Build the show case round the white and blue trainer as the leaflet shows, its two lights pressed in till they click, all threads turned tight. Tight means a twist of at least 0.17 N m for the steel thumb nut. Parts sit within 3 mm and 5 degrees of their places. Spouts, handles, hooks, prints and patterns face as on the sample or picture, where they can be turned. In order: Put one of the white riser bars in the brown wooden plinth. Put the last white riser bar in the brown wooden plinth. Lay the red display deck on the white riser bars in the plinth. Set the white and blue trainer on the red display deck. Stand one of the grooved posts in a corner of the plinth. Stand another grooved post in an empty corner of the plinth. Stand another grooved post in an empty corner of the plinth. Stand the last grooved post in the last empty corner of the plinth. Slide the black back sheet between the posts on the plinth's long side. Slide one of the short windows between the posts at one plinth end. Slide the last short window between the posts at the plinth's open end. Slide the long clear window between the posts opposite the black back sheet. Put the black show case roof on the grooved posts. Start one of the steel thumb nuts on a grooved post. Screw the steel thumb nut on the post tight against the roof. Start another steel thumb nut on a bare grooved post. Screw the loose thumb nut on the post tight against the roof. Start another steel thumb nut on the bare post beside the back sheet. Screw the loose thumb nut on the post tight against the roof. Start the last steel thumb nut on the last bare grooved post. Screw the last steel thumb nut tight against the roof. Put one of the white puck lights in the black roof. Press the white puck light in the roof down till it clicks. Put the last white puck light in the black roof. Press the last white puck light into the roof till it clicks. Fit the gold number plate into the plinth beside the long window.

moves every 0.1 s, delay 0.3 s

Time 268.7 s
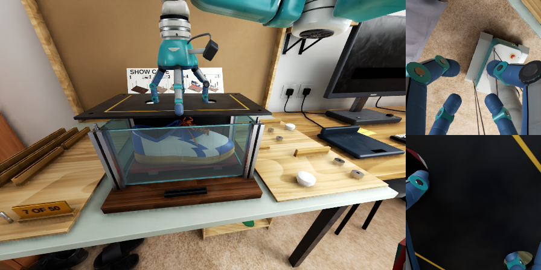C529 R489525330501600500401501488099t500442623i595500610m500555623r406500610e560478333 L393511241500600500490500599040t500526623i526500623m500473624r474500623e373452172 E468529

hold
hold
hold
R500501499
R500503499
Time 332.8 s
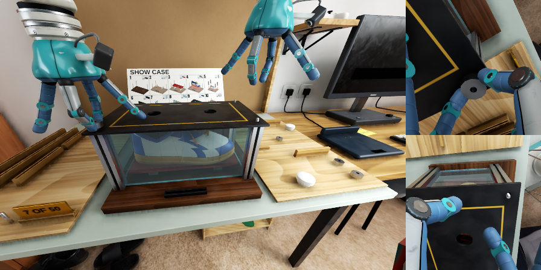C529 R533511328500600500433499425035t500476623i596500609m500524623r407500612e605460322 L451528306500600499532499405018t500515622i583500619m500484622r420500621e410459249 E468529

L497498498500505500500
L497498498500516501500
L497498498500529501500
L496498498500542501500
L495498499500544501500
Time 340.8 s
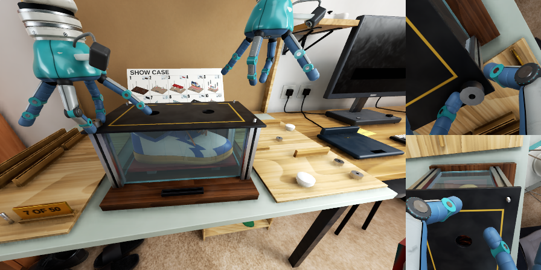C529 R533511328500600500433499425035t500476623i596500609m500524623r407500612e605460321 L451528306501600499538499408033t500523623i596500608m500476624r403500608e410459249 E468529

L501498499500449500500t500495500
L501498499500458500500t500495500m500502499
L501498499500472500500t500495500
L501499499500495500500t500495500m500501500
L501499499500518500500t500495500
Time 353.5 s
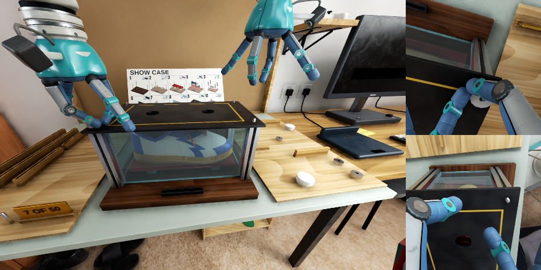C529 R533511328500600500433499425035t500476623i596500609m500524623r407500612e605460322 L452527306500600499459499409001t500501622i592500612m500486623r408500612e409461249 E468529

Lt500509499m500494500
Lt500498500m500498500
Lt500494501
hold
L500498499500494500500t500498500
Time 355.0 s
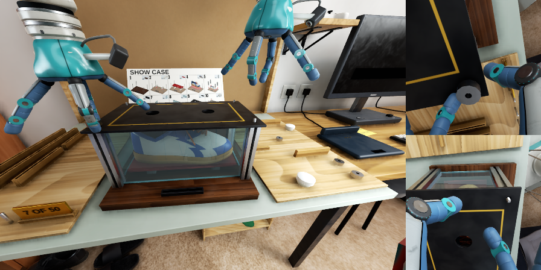C529 R533511328500600500433499425035t500476623i596500609m500524623r407500612e605460321 L450528306500600499566499425036t500523623i596500608m500474624r404500608e410458249 E468529

L501498499500464500500t500495500e503493500
Lt500495500
L501499500500507500500t500495500
L501499499500528500500t500495500
L500498499500543500500t500495500
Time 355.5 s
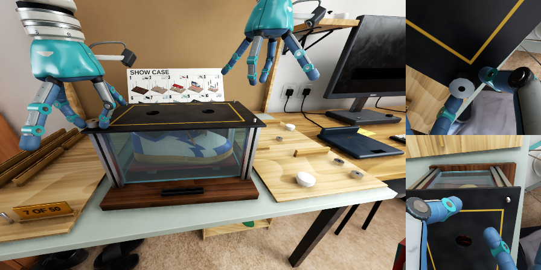C529 R533511328500600500433499425035t500476623i596500609m500524623r407500612e605460322 L450528306500600499600500497027t500516623i596500608m500475623r404500608e411455249 E468529

L501498500501551500500t500495500
L501499500500552500500t500495500
L502499499500547500500t500495500
L502499499500537500500t500495497m500511496
L501498499500523500500t500486489i498500502m500527487r501500501
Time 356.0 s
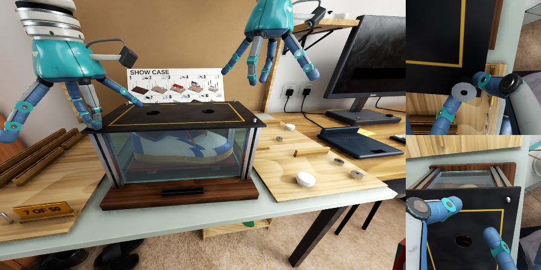C529 R533511328500600500433499425035t500476623i596500609m500524623r407500612e605460322 L450528306500600499576500436022t500508623i596500608m500473624r404500608e410457249 E468529

Lt500477481i496500503m500539475r503500503
L501498499500502500500t500476479i495500504m500541471r505500504
Lt500477481i495500504m500539473r505500504
Li495500504m500538474r505500504
L499497498500505500500i495500504r505500504
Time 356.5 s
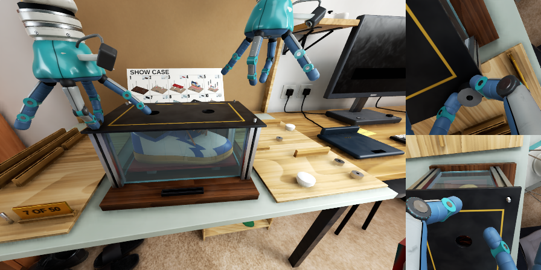C529 R533511328500600499433499425035t500476623i596500609m500524623r407500612e605460321 L451528306500600499538499408015t500504622i593500610m500476623r406500610e409460249 E468529

L499497498500516500500i494500504r506500504
L499497499500529500500i494500504r506500504
L499497499500542500500i494500503r506500503e499500499
L499497499500544500500i494500503m500536475r506500503
L495497500501535501500t500480484i494500503m500529480r506500503
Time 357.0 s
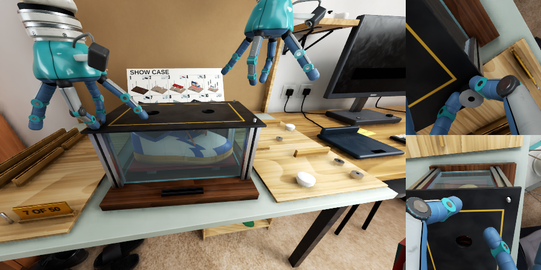C529 R533511328500600500433499425035t500476623i596500609m500524623r407500612e605460321 L451528306501600499521499402013t500504621i586500616m500478622r414500616e409460249 E468529

L493497501501522501500t500484487
L494498501500509501500i496500502m500524482r504500502
Lt500506506i518500488m500496505r483500489
hold
Lm500498504
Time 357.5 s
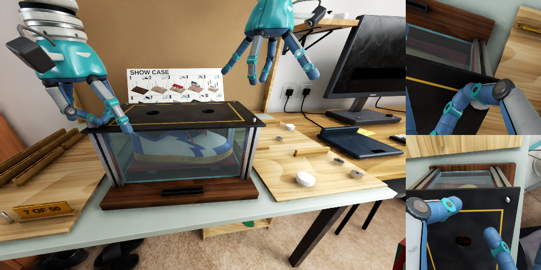C529 R533511328500600500433499425035t500476623i596500609m500524623r407500612e605460322 L452528306501600499460499408000t500496617i578500620m500489618r422500620e409461249 E468529

Lt500511503r494500495
Lt500527502m500493500
L494500500500498501500t500529501m500492500
Lt500524499m500492500
Lt500505500m500495500
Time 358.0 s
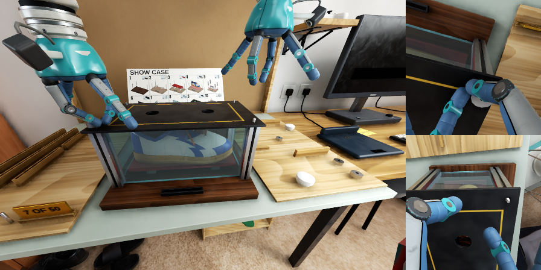C529 R533511328500600500433499425035t500476623i596500609m500524623r407500612e605460322 L452527306501600499460499408004t500503621i596500609m500486623r404500609e409461249 E468529

Lt500497501m500498500
Lt500494501
hold
L501499500500496500500t500498500
L501499499500486500500
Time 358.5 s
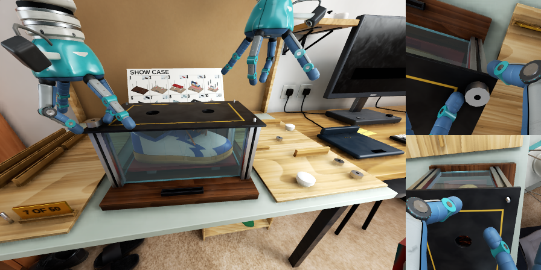C529 R533511328500600500433499425035t500476623i596500609m500524623r407500612e605460322 L450527306500600499461499408035t500526623i596500608m500477623r404500609e409461249 E468529

L500498499501473500500
L500498499501459500500
L500499499500451500500
L500499499500448500500
L500498499500447500500m500503499
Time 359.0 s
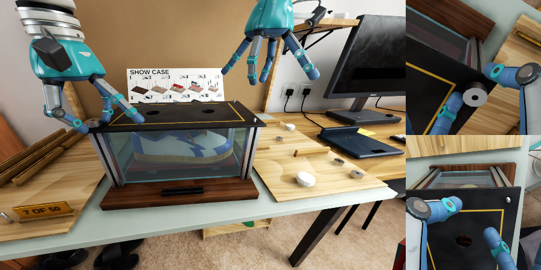C529 R533511328500600500433499425035t500476623i596500609m500524623r407500612e605460322 L450527306500600500490500400033t500523623i596500608m500477623r404500609e409461249 E468529

L500498498499447500500e503492500
L500499498500448500500t500496500m500503499
L501499499500447500500
L502498498500452500500t500496500
L501498499500462500500t500496500
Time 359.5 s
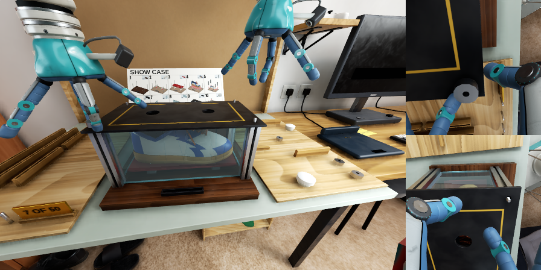C529 R533511328500600500433499425035t500476623i596500609m500524623r407500612e605460321 L450527306500600499571499430036t500523623i596500608m500473624r404500609e410458249 E468529

L501499499500478500500t500496500
L501499499500502500500t500496500
L500498499500524500500t500496500
L500498500500540500500t500496500
L501499500500549500500t500496500e499504500
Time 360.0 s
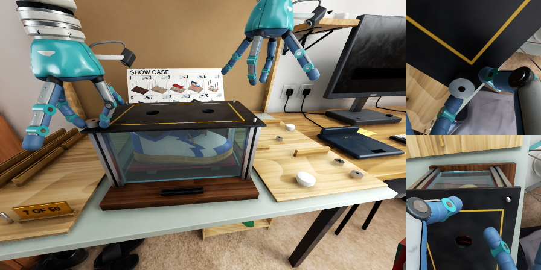C529 R533511328500600500433499425035t500476623i596500609m500524623r407500612e605460322 L451528306500600499600500497027t500516623i596500608m500475623r404500609e411455249 E468529

L501499499500552500500t500496500
L502498499500549500500t500496500
L502499499500538500500t500495500m500503499
L501499499500525500500t500495500
L501498499500513499500t500495500
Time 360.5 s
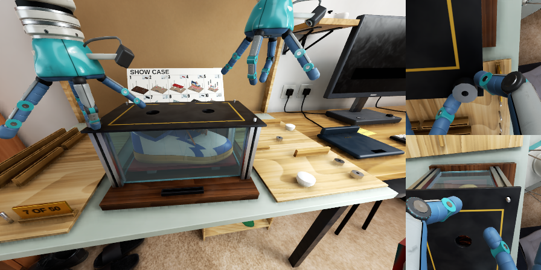C529 R533511328500600500433499425035t500476623i596500609m500524623r407500612e605460322 L450527306500600499566499425023t500510623i596500608m500473624r404500609e410457249 E468529

Lt500493495i499500501m500516494r501500501
Lt500486489i495500504m500527487r504500504
Lt500489491m500523489r505500504
L500498499500503501500t500488492i495500504m500523490r506500505
L500498498500514501500t500485490i495500504m500526487r505500504
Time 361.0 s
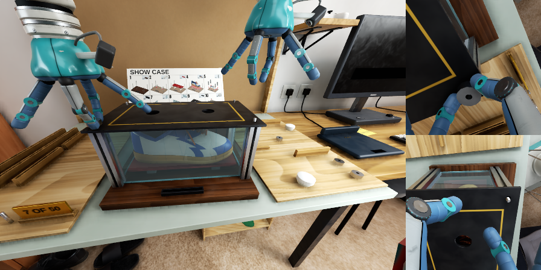C529 R533511328500600500433499425035t500476623i596500609m500524623r407500612e605460322 L451527306501600499539499408019t500505624i596500608m500473624r404500609e409459249 E468529

L500498498500527500500t500482488i495500504m500530484r505500504
L500498499500540500500t500485490i494500504m500526487r506500504
L500498499500545500500t500483488i494500504m500528485
L499498499500537500500t500481485i494500504m500530482
L497497500501525500500t500480484i494500503m500526483r504500502
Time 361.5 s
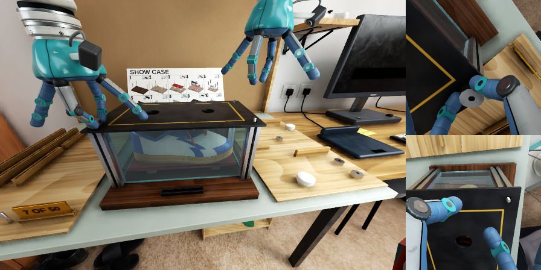C529 R533511328500600500433499425035t500476623i596500609m500524623r407500612e605460321 L451528306500600499510499401014t500504622i588500615m500477623r412500615e409460249 E468529

L496497501501512500500t500481484i495500503m500528479r504500502
Lt500482486i496500502m500522484r504500502
Li496500502r504500502
Lt500509505i508500495m500491507r494500496
Lt500521504i518500488m500488506r484500489
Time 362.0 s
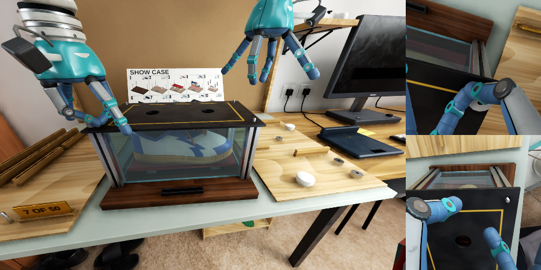C529 R533511328500600500433499425035t500476623i596500609m500524623r407500612e605460322 L451528305501600499460499408000t500498618i580500620m500492617r419500619e408462249 E468529

L496498503501498501500t500524503i517500488m500484505r484500489
Lt500521501m500484504
L497499501500498500500t500509501m500486503
Lt500502501i502500498m500495501
Lt500499500i502500498m500501499
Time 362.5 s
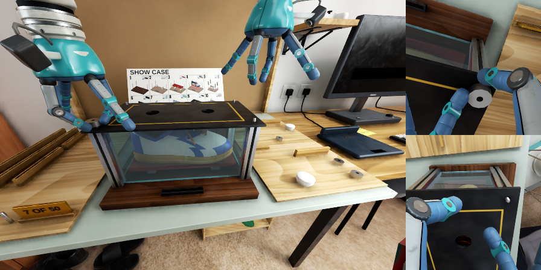C529 R533511328500600500433499425035t500476623i596500609m500524623r407500612e605460322 L451527306500600499461499408023t500518623i594500611m500482622r406500610e408462249 E468529

Li502500498m500503499
L501497500
L500493501i502500498m500502500
L498490502i502500498
L496491503501500501500i502500498
L496494503
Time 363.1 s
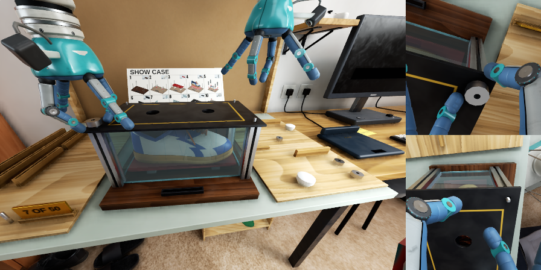C529 R533511328500600500433499425035t500476623i596500609m500524623r407500612e605460322 L450527306501600499462499407033t500523623i592500612m500476623r404500609e409462249 E468529

L498497502i504500497
hold
hold
Li503500498
Lt500505502i499500501m500495502r502500502
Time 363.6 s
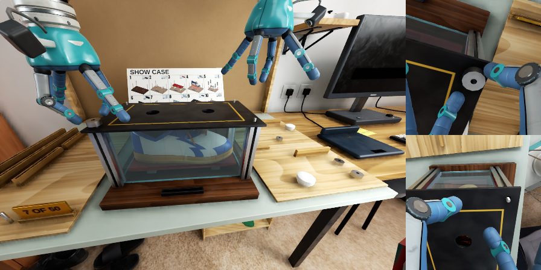C529 R533511328500600500433499425035t500476623i596500609m500524623r407500612e605460322 L449524308500600500462500407032t500523623i591500613m500477623r404500609e409460249 E468529

Lt500519504i493500505m500480504r509500506
Lt500535503i485500509m500463503r517500511
Lt500540498i482500510m500458498r519500511
Lt500529496i486500507m500468495r515500508
Lt500516497
Lt500507498r504500502
